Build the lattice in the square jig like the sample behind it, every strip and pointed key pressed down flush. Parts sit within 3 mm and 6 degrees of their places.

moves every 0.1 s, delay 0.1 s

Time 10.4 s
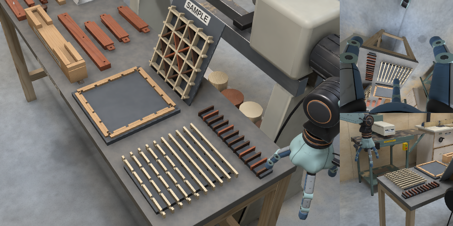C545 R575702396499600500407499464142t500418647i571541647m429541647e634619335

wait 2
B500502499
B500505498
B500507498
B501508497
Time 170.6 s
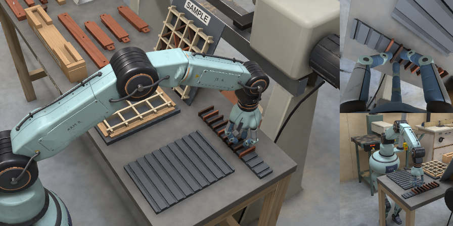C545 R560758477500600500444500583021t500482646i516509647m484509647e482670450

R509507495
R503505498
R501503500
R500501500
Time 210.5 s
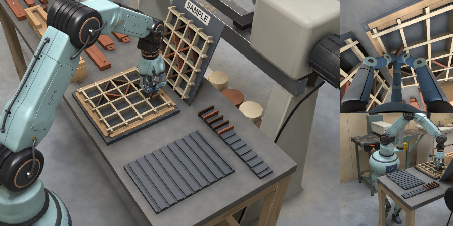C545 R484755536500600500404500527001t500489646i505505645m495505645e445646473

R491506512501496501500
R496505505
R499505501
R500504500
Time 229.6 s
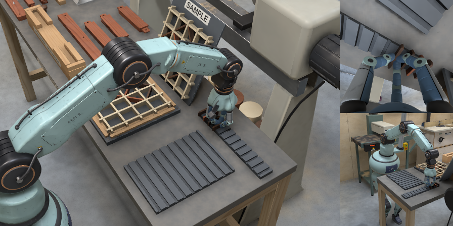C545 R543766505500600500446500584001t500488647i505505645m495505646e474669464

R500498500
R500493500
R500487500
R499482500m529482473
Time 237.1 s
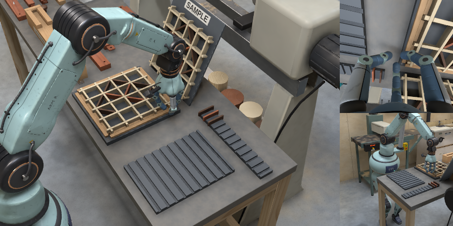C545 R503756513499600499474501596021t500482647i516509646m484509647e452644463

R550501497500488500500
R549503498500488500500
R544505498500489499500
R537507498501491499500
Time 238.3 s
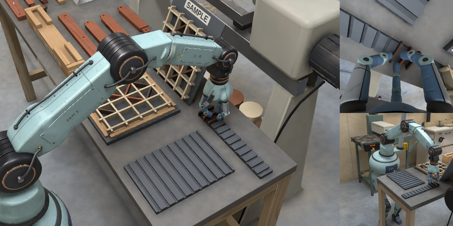C545 R539761511500600500446500584021t500482647i516509646m484509647e472668466

R499503500
R499507500
R500509500
R500510500
R500508500
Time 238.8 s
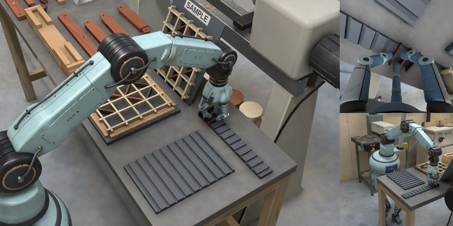C545 R539763511500600500446500584021t500482647i516509646m484509647e472668466

R500506500
hold
hold
hold
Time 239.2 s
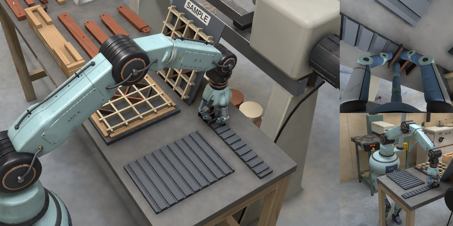C545 R539766511500600500446500584021t500482647i516509646m484509647e473669466

Rt500505500i496498500m504497500
hold
Rt500505500i496498500m504497500
Rt500505500i496498500m505498500
Rt500503500i496498500m505498500
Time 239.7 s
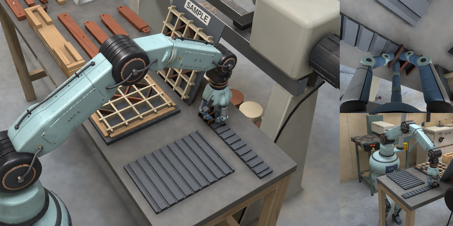C545 R539766511500600500446500584012t500486647i513507647m488507647e473669466

Rt500500499i496497500m500500499
Rt500499499i495497499m499500499
Ri497498499
Rt500512495i489493493m513491493
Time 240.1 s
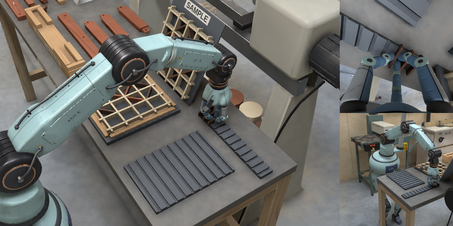C545 R539766511500600500446500584008t500486647i509506647m490507646e473669466

Rt500523488i479486483m525485483
Rt500528482i473482474m530481474
Ri473482474m528482475
R500498500t500526483
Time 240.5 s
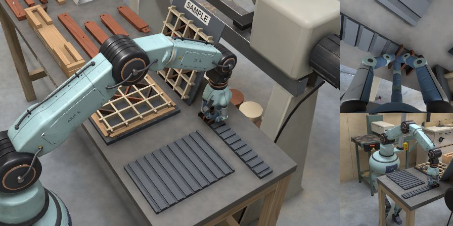C545 R539766511500600500446500584001t500489646i505505645m495505644e473669466

R500493500
R500487500
R499482500
R496480500500498500500
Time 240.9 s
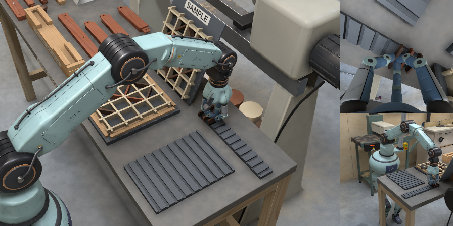C545 R539763511500600500446500584001t500489646i505505645m495505644e472668466

R490480498500496500500
R481485497500493500500
R470492496500490500500
R462497497500487500500
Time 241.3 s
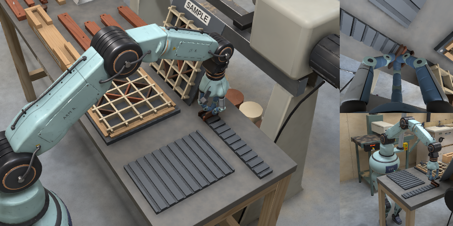C545 R535755510500600500441500581001t500489646i505505645m495505644e468660464

R456499498500485500500
R453499500500484501500
R451499503500483501500
R452500507500483501500
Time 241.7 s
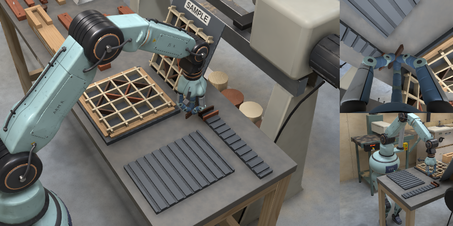C545 R513754509501600501423500564001t500489646i505505645m495505644e454645461

R453500510499483501500
R454500512499484500500
R455500515500484500500
R459501516500485501500
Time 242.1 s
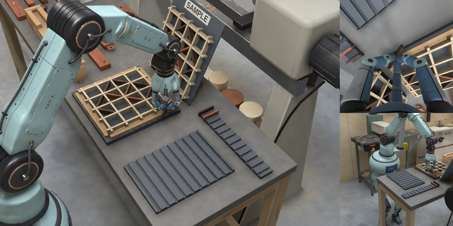C545 R495754513501600500411501545001t500489646i505505645m495505644e447640462

R465502516500486501500
R473503514500489501500
R481504510500493501500
R488506506500496501500
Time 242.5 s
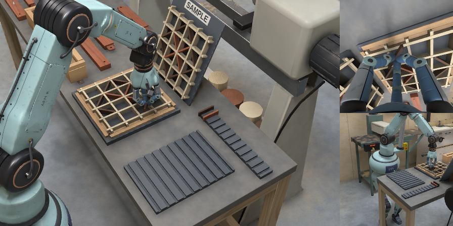C545 R479755520500600500403500525001t500489646i505505645m495505644e441638464

R495506503
R499505502
R500504501
hold
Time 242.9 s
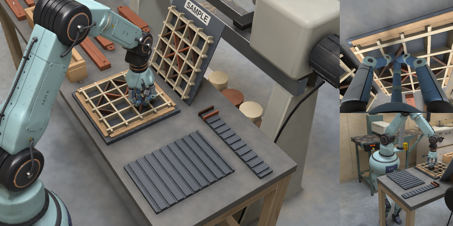C545 R476757521500600500402500522001t500489646i505505645m495505644e441639465

hold
hold
R500501500501500499500
R501502500501500498500
R500503500500501498500
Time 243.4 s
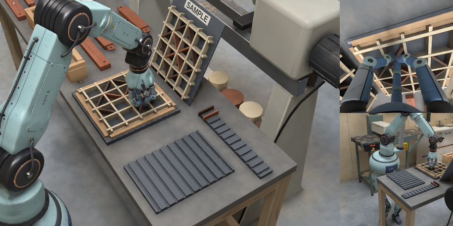C545 R476758522501600501402500522001t500489646i505505645m495505644e441639466

R500504500
R500505500500500499500
R500505499
R500505499
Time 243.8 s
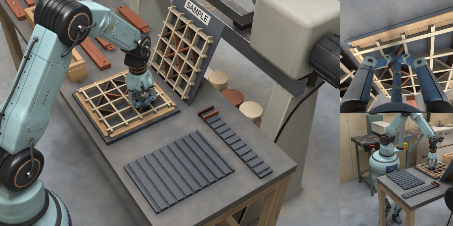C545 R476760522502600501403502522001t500489646i505505645m495505644e441639466

R501505500
R500505501
R500505500
R500504500
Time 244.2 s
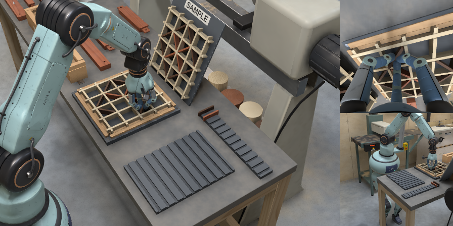C545 R476762522503600501403502522001t500489646i505505645m495505644e441640467

R500504500
R500503500
hold
hold
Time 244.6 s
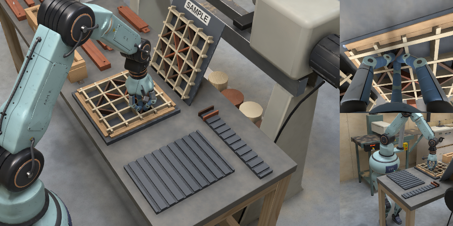C545 R476764522503600501403502522001t500489646i505505645m495505644e442641468

Rt500514492i485490489m515490489
Rt500501500i499500500m501500500
Rt500498500i502501500m498501500
Rt500496500i503502500m497502500
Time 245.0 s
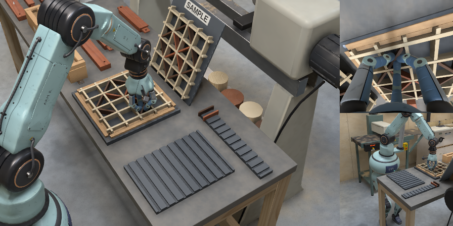C545 R476763522503600501403502522004t500487647i506506645m494506645e442641468

Rt500495499i507503500m494503500
Rt500494499i509504501m492503501
Rt500497500i511504502m490504503
Ri512505504m488504504
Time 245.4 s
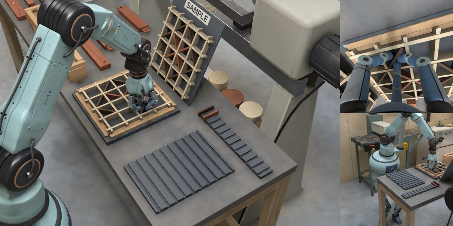C545 R476763522502600501403502522010t500481646i508506643m492507643e442641468

Rt500501501i513505505m488504505
R499501500i513505505m487505505
R499500500i514506505m487505505
R499498500i513506505m487506505
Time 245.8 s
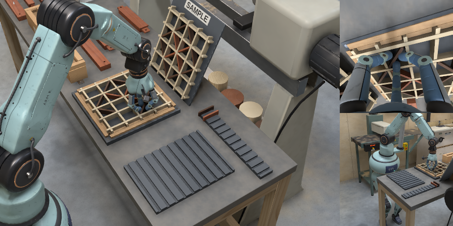C545 R476763522502600501403502522015t500482647i513507645m488507645e442641467

R499495499i513506504m487506504
R501491498500501500500i511506504
R506488493500503500500
R513488485500507500500i505504502m499502501
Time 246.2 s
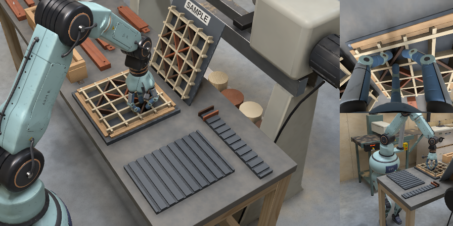C545 R478759520502600501403502524032t500482647i525512649m476512649e441639465

R523491478500511501500i495498499m507498499
R534494475500514501500i491496498m508497498
R544497476500517500500i491496498m507497498
R550500481499519500500i495498498
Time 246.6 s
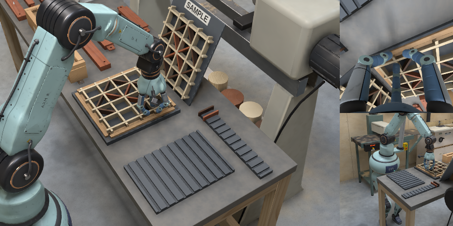C545 R489756511501600501409501541025t500482647i520511648m482511648e443638461

R554500490500519500500
R556501499500519500500
R554501506500518500500
R552503513500518500500
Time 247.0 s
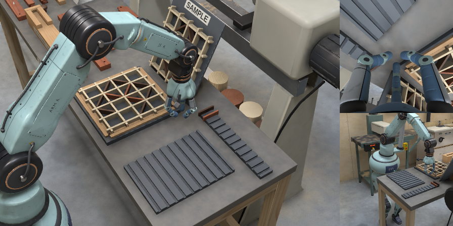C545 R513756508500600500424500565021t500482647i516509647m484509647e455645461

R546505516500517500500
R538507516500514499500
R528507514500510499500
R518507510500507499500
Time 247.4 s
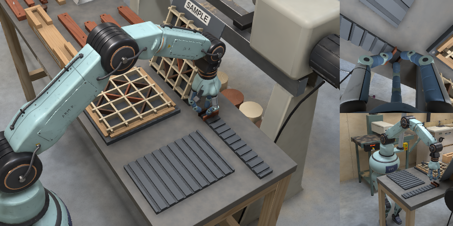C545 R532758515500600500442500581021t500482647i516509647m484509647e467660466

R510507506501504499500
R504505503
R501503501500500500500
R500501500
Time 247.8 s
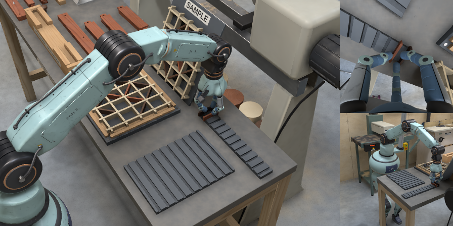C545 R535761517500600500446500584021t500482647i516509647m484509647e470667468

hold
hold
R500503500
R500507500
R500509500
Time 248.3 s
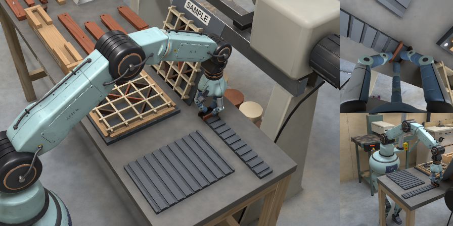C545 R535761517500600500446500584021t500482647i516509647m484509647e470668469

R500510500
R500509500
R500506500
hold
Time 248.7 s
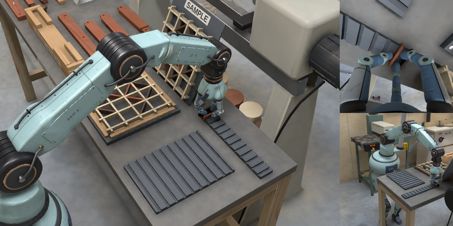C545 R535765517500600500446500584021t500482647i516509647m484509647e471670469

hold
hold
Rt500506500i496498500m505497500
hold
Rt500506500i496498500m505497500
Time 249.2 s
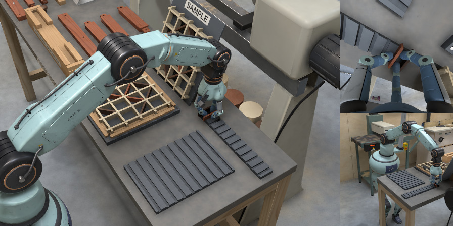C545 R535766517500600500446500584014t500486647i514508647m487508647e471670469

Rt500506500i495497500m505497500
Rt500501500m501499500
Rt500500499i495497500m500499499
Ri495496500
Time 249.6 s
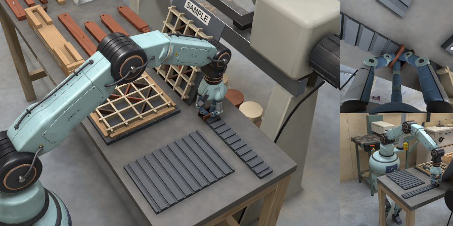C545 R535766517500600500446500584009t500487648i510507647m490507648e471670469

Rt500508496i494496496m507495496
Rt500518491i483489488m520488488
Rt500527484i474484477m529483477
R500498500t500529481i473481474m528481475
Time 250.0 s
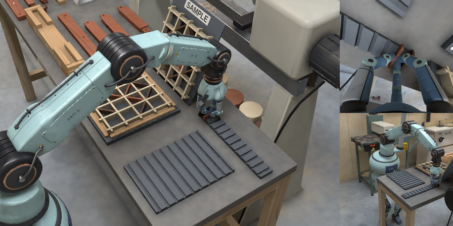C545 R535766517500600500446500584001t500489647i505505646m495505645e471670469

R500493500t500528482i472482473m528482474
R499487500t500527482
R499482500
R496481498500499500500
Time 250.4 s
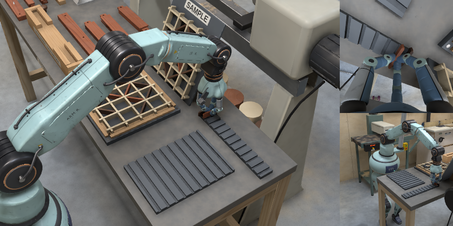C545 R535762517500600500446500584001t500490646i505505645m495505645e470668469

R490481495500497500500
R480485491500494500500
R470491487500491500500
R461496485500489500500
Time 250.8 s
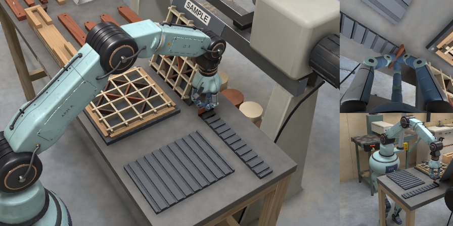C545 R529755514501600500440500580001t500490646i505505645m495505645e466660466

R453499486500487500500
R449500489500486501500
R447500493500486501500
R447500499500486501500
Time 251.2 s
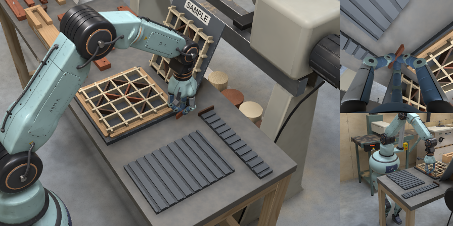C545 R505754508501600501424500565001t500490646i505505645m495505645e451642460

R447500505499486501500
R447500510499485501500
R448500514500485501500
R451500518500486501500
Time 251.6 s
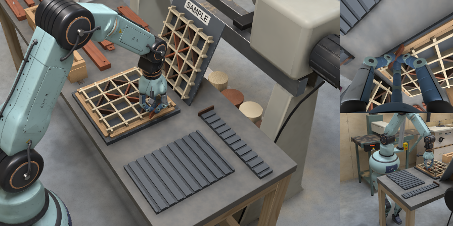C545 R482754512501600501411500546001t500490646i505505645m495505645e441635459

R452500522500486500500
R457501524500487500500
R464501523500489501500
R473503518500492501500
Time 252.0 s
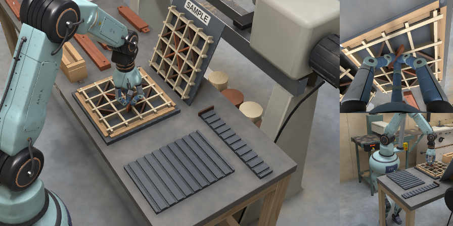C545 R463755521501600500404501528001t500490646i505505645m495505645e434634463

R481504514501494501500
R489505509501496501500
R495506504
R498505501
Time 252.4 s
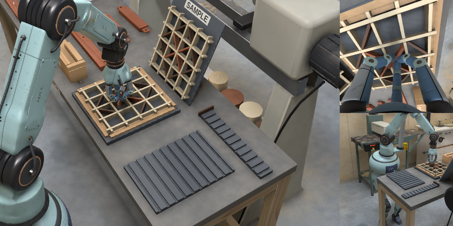C545 R457757526500600501402500522001t500490646i505505645m495505645e433636466

R500503500
R500502500
hold
hold
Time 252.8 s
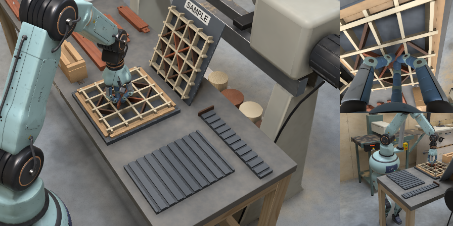C545 R457758526500600501402500522001t500490646i505505645m495505645e433636466

hold
R500501500500500499500
R500502501500500498500
R500503501500500498500
R500504500
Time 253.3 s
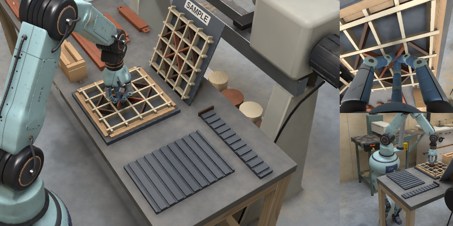C545 R457758526502600501402501522001t500490646i505505645m495505645e433636467

R500505499
R501506499
R501506500
R500505501
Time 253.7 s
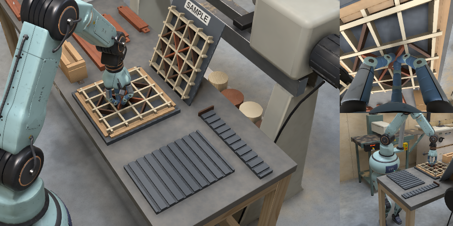C545 R457761526502600501402502522001t500490646i505505645m495505645e433637468

R500505500
R500505500
R500504500
R500504500
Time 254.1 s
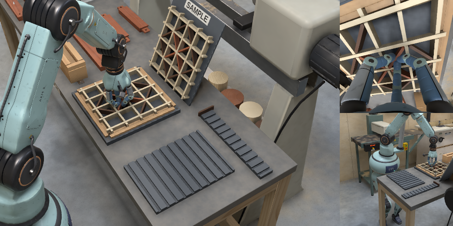C545 R457763526502600501402502522001t500490646i505505645m495505645e434638469

hold
R500501500
hold
hold
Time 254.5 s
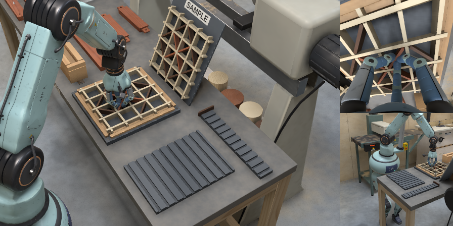C545 R457764526502600501402502522001t500490646i505505645m495505645e434638469

Rt500514492i485490489m515490489
Rt500501500i499500500m501500500
Rt500498500i502501500m498501500
Rt500496500i503502500m497502500
Rt500494499i507504500m493503500
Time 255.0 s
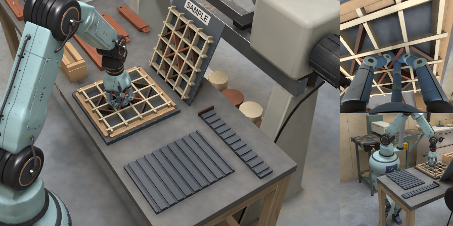C545 R457763526502600501402502522004t500487647i506506646m494506645e434638469

Rt500494499i509504501m491504501
Rt500497500i511504502m489504503
Ri512504503m488504504
Ri513504503m487505504
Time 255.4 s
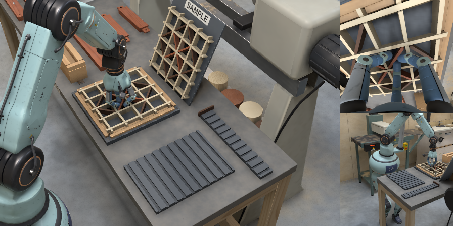C545 R457763526502600501402502522011t500481646i509507644m492507643e434638469

R499502500i513505504m486505505
R499500500i513505505m485506505
R499498500i513506505m485506505
R500495500i512506505m486506505
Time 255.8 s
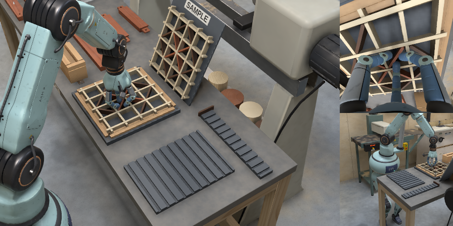C545 R457763526502600501402502522017t500481647i514507644m487507644e434638469

R501491499500501499500
R506488495500503500500m491506504
R513488489500505500500i502503502m497503502
R524490484500508500500i494498499m507498499
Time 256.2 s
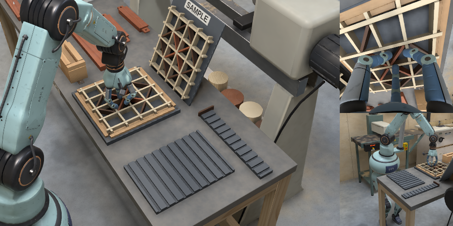C545 R458759525502600501403502524033t500481647i524512649m475512649e433636466

R533494480500510500500i492496498m509496497
R540498479499512500500i493496497m508496497
R544499481499513501500
R547500484500514501500
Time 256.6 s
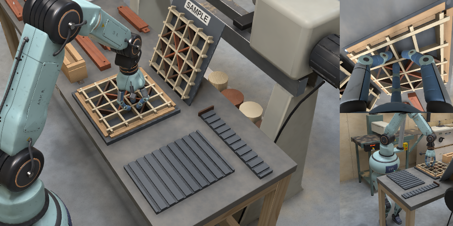C545 R472756517502600501407502538024t500481647i518510648m482510647e437635462

R548500487500514500500i499500500m501500500
R548500493500514499500
R550501498500514500500
R550501503500514500500
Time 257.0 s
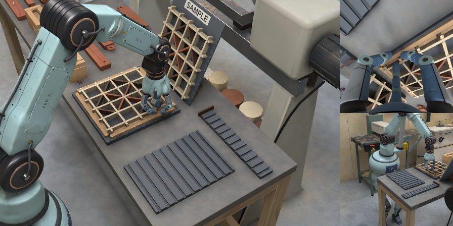C545 R493756512501600500417501556021t500481647i516509647m484509647e446639461

R549500507499514500500
R548501512500514500500
R546503516500513499500
R540505517500512499500
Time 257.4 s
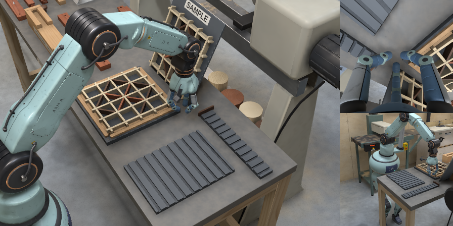C545 R517756515500600500433500574021t500481647i516509647m484509647e461654467

R533506516501511499500
R524507513501508499500
R515508509500505500500
R508507505
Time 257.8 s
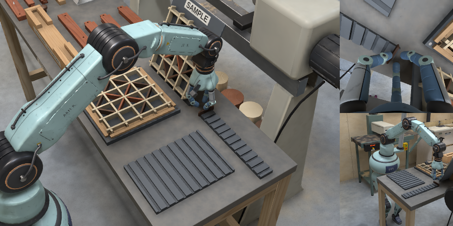C545 R530759522500600500445500583021t500481647i516509647m484509647e468667471

R504505502
R501502501
hold
hold
